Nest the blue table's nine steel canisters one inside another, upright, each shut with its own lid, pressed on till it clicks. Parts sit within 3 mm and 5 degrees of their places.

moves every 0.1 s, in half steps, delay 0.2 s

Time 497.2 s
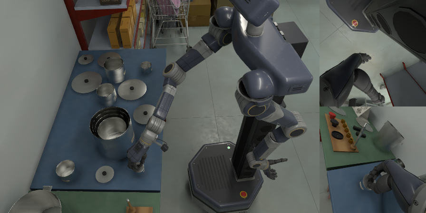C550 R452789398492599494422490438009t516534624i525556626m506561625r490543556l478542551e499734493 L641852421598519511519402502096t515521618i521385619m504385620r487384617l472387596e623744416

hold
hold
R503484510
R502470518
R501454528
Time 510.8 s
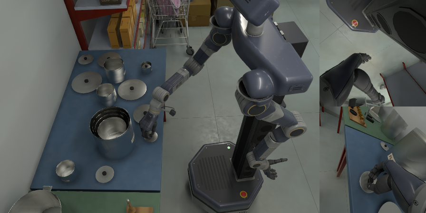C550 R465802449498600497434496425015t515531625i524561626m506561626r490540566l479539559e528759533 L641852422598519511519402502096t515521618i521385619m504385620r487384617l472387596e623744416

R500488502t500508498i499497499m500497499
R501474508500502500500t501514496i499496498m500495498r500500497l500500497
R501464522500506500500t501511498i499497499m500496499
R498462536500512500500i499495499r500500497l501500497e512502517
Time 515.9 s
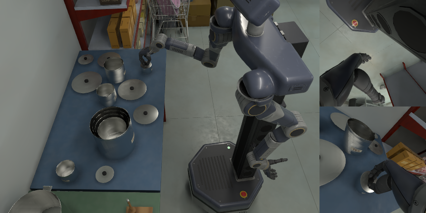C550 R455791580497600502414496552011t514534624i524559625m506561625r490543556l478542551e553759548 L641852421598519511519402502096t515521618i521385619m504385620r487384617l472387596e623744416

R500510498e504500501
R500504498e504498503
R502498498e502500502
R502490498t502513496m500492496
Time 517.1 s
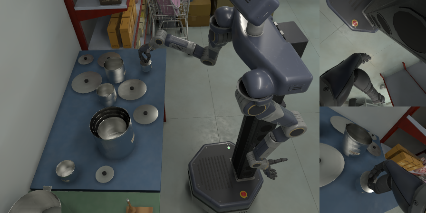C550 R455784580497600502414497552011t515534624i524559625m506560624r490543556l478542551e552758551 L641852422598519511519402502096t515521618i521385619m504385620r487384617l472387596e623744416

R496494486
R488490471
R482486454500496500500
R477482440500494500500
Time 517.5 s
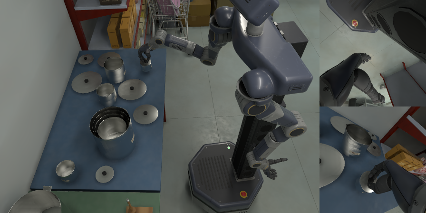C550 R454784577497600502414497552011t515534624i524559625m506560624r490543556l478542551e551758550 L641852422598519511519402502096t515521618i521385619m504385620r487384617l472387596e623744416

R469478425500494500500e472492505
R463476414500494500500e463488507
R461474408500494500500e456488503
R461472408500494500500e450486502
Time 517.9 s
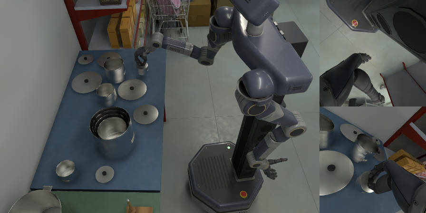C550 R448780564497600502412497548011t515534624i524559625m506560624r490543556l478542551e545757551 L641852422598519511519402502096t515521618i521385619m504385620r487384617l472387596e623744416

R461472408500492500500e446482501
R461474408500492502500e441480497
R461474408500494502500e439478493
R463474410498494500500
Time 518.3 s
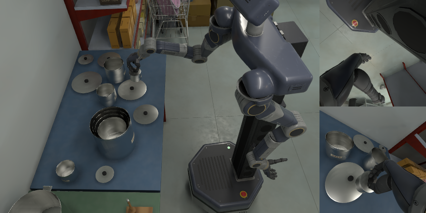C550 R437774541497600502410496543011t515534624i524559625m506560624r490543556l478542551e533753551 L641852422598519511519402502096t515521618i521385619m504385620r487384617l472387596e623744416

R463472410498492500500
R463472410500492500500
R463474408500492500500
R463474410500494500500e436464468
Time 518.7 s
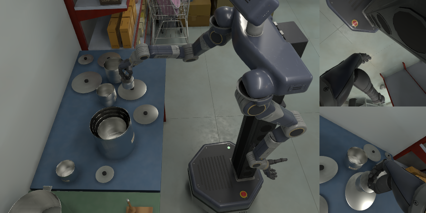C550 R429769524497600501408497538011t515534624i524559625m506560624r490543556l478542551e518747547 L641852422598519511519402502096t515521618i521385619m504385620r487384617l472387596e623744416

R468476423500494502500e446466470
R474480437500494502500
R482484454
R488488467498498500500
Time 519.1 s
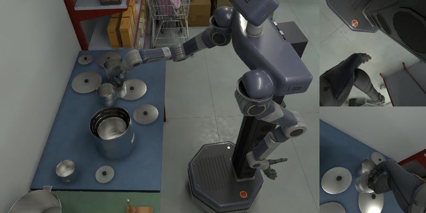C550 R420763504497600501406497533011t515534624i524559625m506560624r490543556l478542551e505740540 L641852422598519511519402502096t515521618i521385619m504385620r487384617l472387596e623744416

R494494483
hold
R502496502
hold
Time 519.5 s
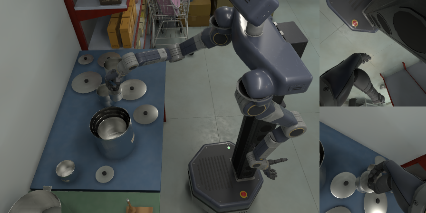C550 R418762499497600501406497533011t515534624i524559625m506560624r490543556l478542551e503738537 L641852422598519511519402502096t515521618i521385619m504385620r487384617l472387596e623744416

hold
hold
R504498501
hold
hold
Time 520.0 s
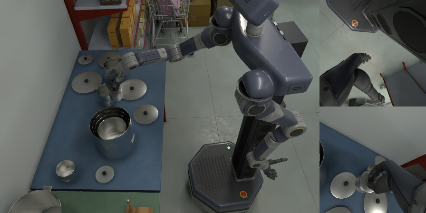C550 R418762500497600501406497533011t515534624i524559625m506560624r490543556l478542551e503738537 L641852422598519511519402502096t515521618i521385619m504385620r487384617l472387596e623744416

hold
hold
B504498505
B513493517
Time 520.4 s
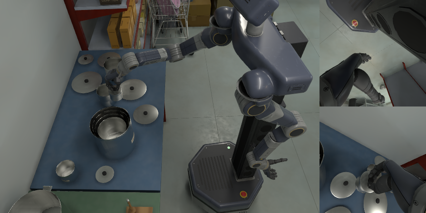C550 R418762500497600501406497533011t515534624i524559625m506560624r490543556l478542551e503738537 L641852422598519511519402502096t515521618i521385619m504385620r487384617l472387596e623744416

B524487531
B534482544
B543479555
B549476564
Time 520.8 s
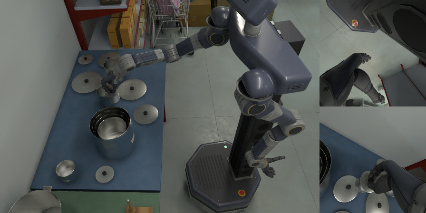C550 R410761491496600500404496526011t515534624i524559625m506560624r490543556l478542551e487738534 L637852429597519517519402503096t515521618i521385619m504385620r487384617l472387596e617744424

R498500498502500500500 B553474569
B554474570
R502498498 B553475568
B549477563
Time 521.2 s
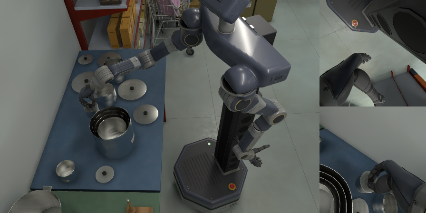C550 R380762459497600500400497503011t515534624i524559625m506560624r490543556l478542551e450738520 L615852450590519539517402508096t515521618i521385619m504385620r487384617l472387596e600744439

B542480555
B533483545
B523488531
B512494516
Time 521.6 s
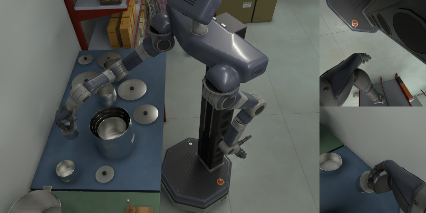C550 R364763433497600500401497488011t515534624i524559625m506560624r490543556l478542551e422738503 L598852461583519553516402510096t515521618i521385619m504385620r487384617l472387596e584744449

hold
hold
hold
hold
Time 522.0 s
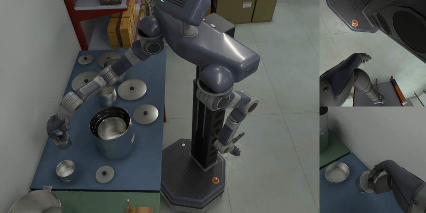C550 R361762426497600500401497483011t515534624i524559625m506560624r490543556l478542551e418738499 L594852464581519556515402511096t515521618i521385619m504385620r487384617l472387596e581744450

hold
hold
hold
hold
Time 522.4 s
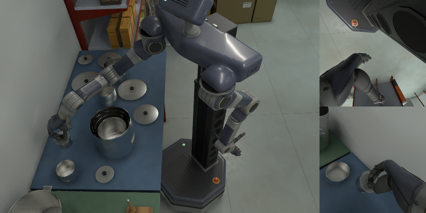C550 R361762425497600500401497483011t515534624i524559625m506560624r490543556l478542551e418738499 L594852464581519556515402511096t515521618i521385619m504385620r487384617l472387596e581744450

hold
hold
Rt502514496i499494498
R501500494 L500500500
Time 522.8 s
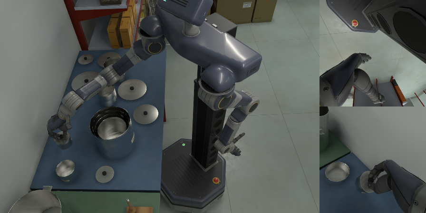C550 R362762426497600500401497483011t515534624i524559625m506560624r490543556l478542551e418738499 L594852464581519556515402511096t515521618i521385619m504385620r487384617l472387596e581744450

R504500481500504500500
R506504469500506500500
R509508455500508500500
R509510438500512502500
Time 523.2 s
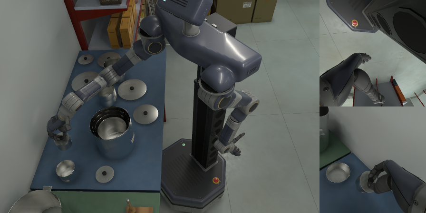C550 R362763423497600500401497485011t516534625i524559625m506560624r490543556l478542551e417737495 L594852464581519556515402511096t515521618i521385619m504385620r487384617l472387596e581744450

R511514426500514502500
R511514426500512500500
R510510434498512500500
R508508451498510502500
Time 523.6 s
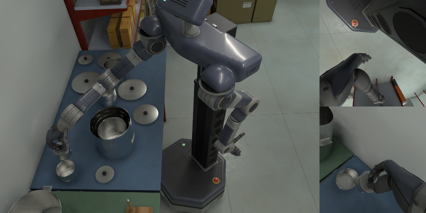C550 R363766406497600501400497495011t516534625i524559625m506560624r490543556l478542551e418732480 L594852464581519556515402511096t515521618i521385619m504385620r487384617l472387596e581744450

R506506465500506502500
R504502479500504500500
hold
R502498500
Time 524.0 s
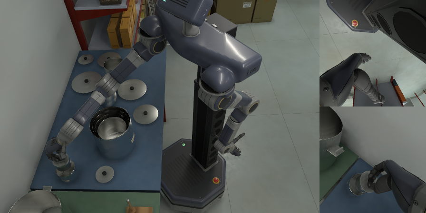C550 R364768398497600501400497501011t516534625i524559625m506560624r490543556l478542551e420727471 L594852464581519556515402511096t515521618i521385619m504385620r487384617l472387596e581744450

hold
hold
hold
hold
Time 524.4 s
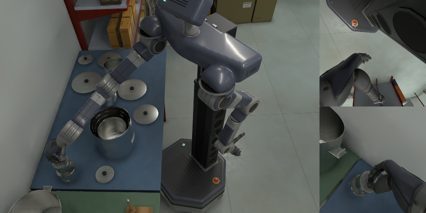C550 R364768397497600500400497501011t516534625i524559625m506560624r490543556l478542551e420727470 L594852464581519556515402511096t515521618i521385619m504385620r487384617l472387596e581744450

hold
R502502502
R502506502t500514495
R502514502
R500520502
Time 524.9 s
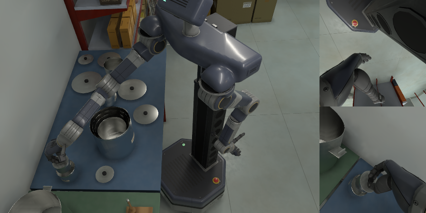C550 R364769397497600500400497501011t516534624i524559625m506560624r490543556l478542551e421727470 L594852464581519556515402511096t515521618i521385619m504385620r487384617l472387596e581744450

R500530502
R502540502
R502548502e506510501
R502552502e508510501
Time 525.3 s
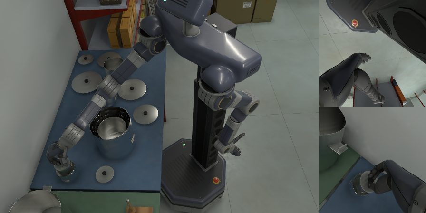C550 R364778397497600501400497501011t515534624i524559625m506560624r490543556l478542551e422730470 L594852464581519556515402511096t515521618i521385619m504385620r487384617l472387596e581744450

R502544502e508508499
R502534502
R500524502
R500516502
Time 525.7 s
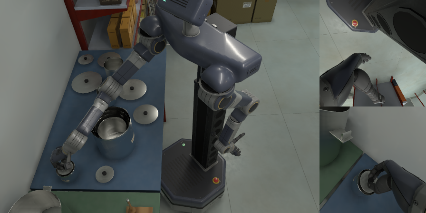C550 R364787397497600501400497501011t515534624i524559625m506560624r490543556l478542551e424731470 L594852464581519556515402511096t515521618i521385619m504385620r487384617l472387596e581744450

R502510502
R502506502
hold
hold
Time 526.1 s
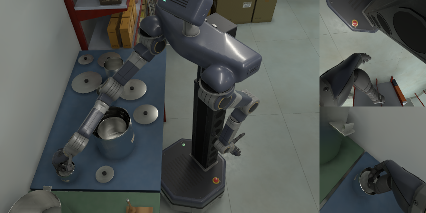C550 R364790397497600500400497501011t515534624i524559625m506560624r490543556l478542551e424732469 L594852464581519556515402511096t515521618i521385619m504385620r487384617l472387596e581744450

R502500502t501511497i499495499m500494498
R502502502t500504499i500498499m500498499
Rt500499500i500501500m500501500
R500500502t500498500i500502500m500502500
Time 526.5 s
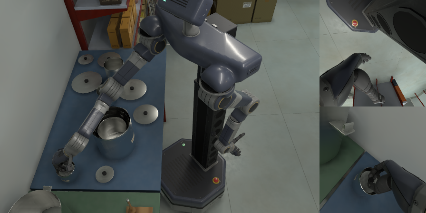C550 R364790397497600500400497501011t515534624i525560625m507561625r490543556l478542551e424732469 L594852464581519556515402511096t515521618i521385619m504385620r487384617l472387596e581744450

Rt500496500i500503500m500503500
R502496502t500495500i500504500m500504500
R502478502t500486500i500512500m500512500r500498504l501498503
R506458501498502500500t500485500i499514500m500512500r500499504l500499503
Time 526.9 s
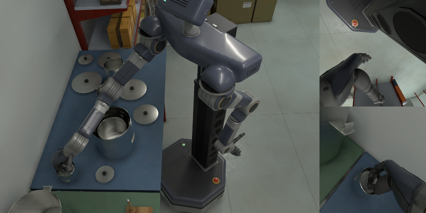C550 R364790397497600500400497501018t515530624i525563625m507564625r490543556l478542551e424732470 L594852464581519556515402511096t515521618i521385619m504385620r487384617l472387596e581744450

R526452501498508500500t500490500r500498507l500499504
R549462502500516500500m500504501r500500504l500499502
R572486499502524500500l501497504
R591510499502530500500r500500502l501498503
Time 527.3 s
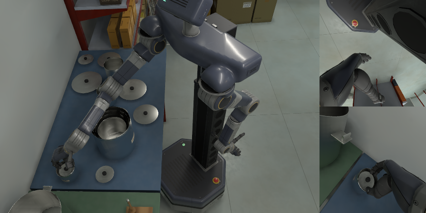C550 R370781397497600500400497508044t515517624i524576625m507576625r490541562l478541555e424732471 L594852464581519556515402511096t515521618i521385619m504385620r487384617l472387596e581744450

R598526498500534500500r500500502l501499503
R598530498500534500500r500500502
R599532500502534500500r500500502
R595532500502532500500l500501501e540506467
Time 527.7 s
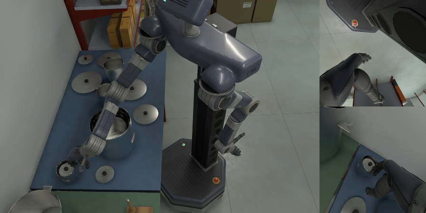C550 R390785396496600500405496532045t515517624i524577625m507577626r490541564l479538558e432737465 L594852464581519556515402511096t515521618i521385619m504385620r487384617l472387596e581744450

R577526501500526500500r500499501
R553518502500518498500
R529508503
R508502501500502500500
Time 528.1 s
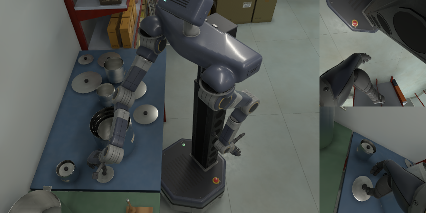C550 R407791396497600502413496550045t515517624i524577625m507577626r490540566l479539559e439738460 L594852464581519556516402511096t515521618i521385619m504385620r487384617l472387596e581744450

hold
R500498502
R500500502t500504500i500496500m500495500
R498520502t500505500i500495500m500494500
R498540502t500505500m500494500
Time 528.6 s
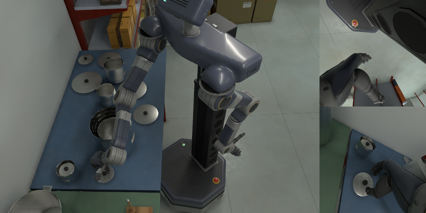C550 R408792396497600502414496551043t515518624i524576625m507576626r490540566l479539559e440738459 L594852464581519556515402511096t515521618i521385619m504385620r487384617l472387596e581744450

R500542502t500504500i500495500m500494500
R502536502t500504500i500496500m500494500
R500524502t500504500i500496500m500494500
R500514502t500504500i500495500m500494500
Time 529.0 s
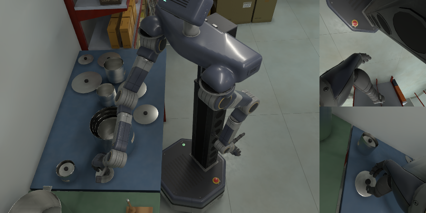C550 R408800396497600502414496551032t515523624i524570625m507569626r490540566l479539559e442739458 L594852464581519556515402511096t515521618i521385619m504385620r487384617l472387596e581744450

R502506502t500504500m500494500
Rt500505500i500495500m500494500
Rt500505500i500495500m500499499
Rt500505500i500495500
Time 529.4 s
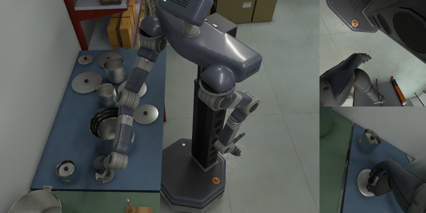C550 R408803396497600502414496551022t515527625i524565625m507562626r490540566l479539559e443739458 L594852464581519556515402511096t515521618i521385619m504385620r487384617l472387596e581744450

Rt500505500i500495500
Rt500501500i500495500
R499500504t500504499i500499500m500499500
Rt501511496i499496498m499495498r500500498l500500499
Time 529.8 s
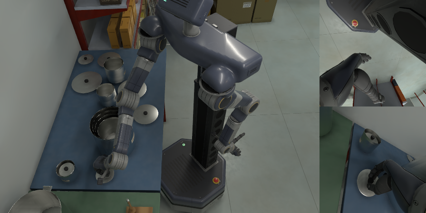C550 R408802396497600502414496551016t515530625i524560626m507562625r490540566l479539559e443739458 L594852464581519556516402511096t515521618i521385619m504385620r487384617l472387596e581744450

R500498502t501517495i498494498m499493498r500500497l501500497
R498486502t501514496i498494498m499494498
R494470501500498500500m500494498r500500497
R482456502500494500500i499493497r500500497l501500498
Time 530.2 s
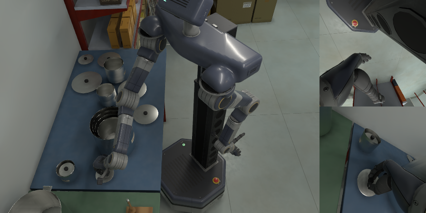C550 R408802396497600502414496551013t515533624i524560626m506561625r490540564l479539557e442740458 L594852464581519556515402511096t515521618i521385619m504385620r487384617l472387596e581744450

R470446504500490500500l500500498
R456438503500484500500r500500497l500500498
R442432503500480500500l500500498e456480519
R426440503500476500500
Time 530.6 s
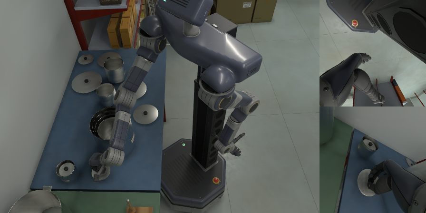C550 R403792396497600502411496545012t515533624i524559625m506561625r490540561l479539555e437738461 L594852464581519556515402511096t515521618i521385619m504385620r487384617l472387596e581744450

R416456502500470500500i499494498r500501497l500501498
R408470503500468500500
R408480503498468500500
R416490504498470500500r500501499l500501499
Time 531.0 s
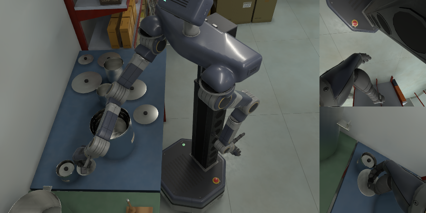C550 R385781396497600501403497526012t515533624i524559625m506561625r490540558l479540553e428734467 L594852464581519556515402511096t515521618i521385619m504385620r487384617l472387596e581744450

R430500505500476502500t501515496i498493498m500493497
R448504502498482502500t501516494i498492497m500492496r500502499l500501499
R464504500498488500500t501517494i498491497m500491496
R482500502498494500500t500514495i499492497m499493496
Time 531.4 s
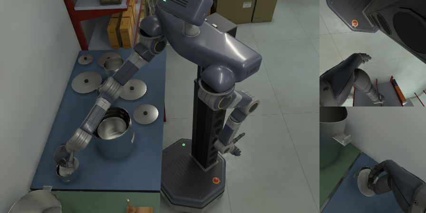C550 R367779397497600501400497505012t515533624i524560625m506561625r490541557l478541551e423731470 L594852464581519556515402511096t515521618i521385619m504385620r487384617l472387596e581744450

R496498500t500512496i499493498m499494497
Ri499494498
Rt501512497m500494498
R502500502
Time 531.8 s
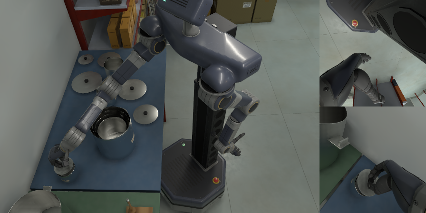C550 R364780397497600500400497501012t515532624i524559625m506561624r490543556l478542551e423730470 L594852464581519556515402511096t515521618i521385619m504385620r487384617l472387596e581744450

R502508500
R502516500
R504518501
R502516502
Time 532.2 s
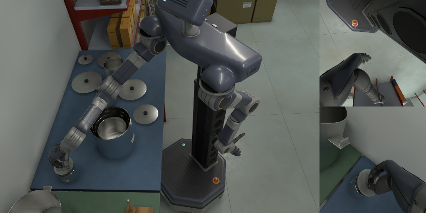C550 R364782397497600500400497501012t515532624i524559625m506561625r490543556l478542551e423731470 L594852464581519556515402511096t515521618i521385619m504385620r487384617l472387596e581744450

R500514502
R500512502
R502512502
R502512502
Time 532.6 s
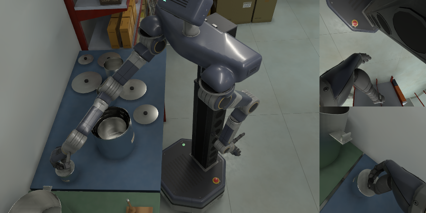C550 R364785397497600500400497501012t515532624i524559625m506561625r490543556l478542551e424731470 L594852464581519556515402511096t515521618i521385619m504385620r487384617l472387596e581744450

R502516502t502514496i499493498m500493497
R502520502t502516495m500492497
R502520502t502517494i498492497m500491496
hold
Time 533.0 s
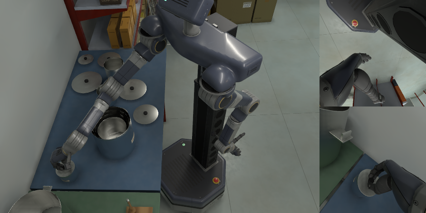C550 R364786397496600499400496501012t515533624i524559625m506561625r490543556l478542551e424731469 L594852464581519556516402511096t515521618i521385619m504385620r487384617l472387596e581744450

R502512502
R502504502502500500500
R502498502
R502490502
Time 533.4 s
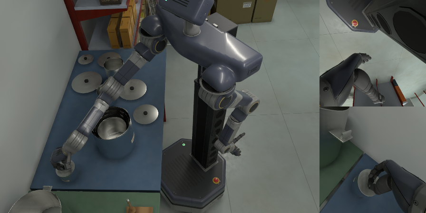C550 R364786397497600499400497501012t514533624i523559625m506561625r490543556l478542551e424732469 L594852464581519556516402511096t515521618i521385619m504385620r487384617l472387596e581744450

R502480502
R502470502e489488505
R502470502t502514496i499493498m499492497
R500474502t502512496i499494498m499493497
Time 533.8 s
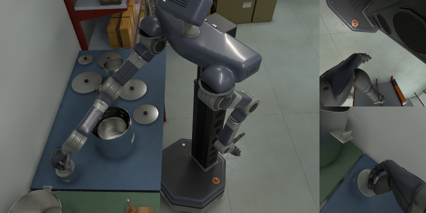C550 R364783397496600500400496501012t515533624i523559625m507561625r490543556l478542551e423731470 L594852464581519556515402511096t515521618i521385619m504385620r487384617l472387596e581744450

R500482502t502514496i499493498m499492497
Rt502516495i499492497
Rt501517494i499491497m500491496
hold
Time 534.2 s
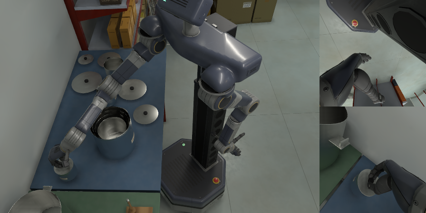C550 R364779397496600500400496501012t515533624i524559625m506560625r490543556l478542551e422730471 L594852464581519556515402511096t515521618i521385619m504385620r487384617l472387596e581744450

hold
hold
R507496505500498500500
R513492508500496500500
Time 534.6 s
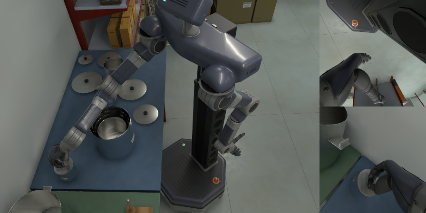C550 R364779397496600500400496501012t515533624i524558625m506560625r490543556l478542551e422730471 L594852464581519556515402511096t515521618i521385619m504385620r487384617l472387596e581744450

R518488514500494500500
R522486517500492500500
R524486517500490500500
R526486517500490500500
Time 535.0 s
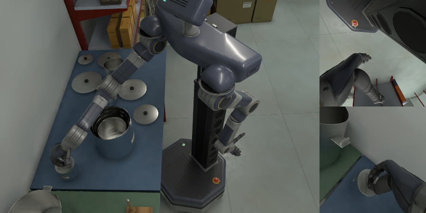C550 R367778399496600500400496497012t515533624i524558625m506560625r490543556l478542551e422733475 L594852464581519556515402511096t515521618i521385619m504385620r487384617l472387596e581744450

R526486517500492500500
R524488517500492500500
R520488514500492500500
R513492510500494498500
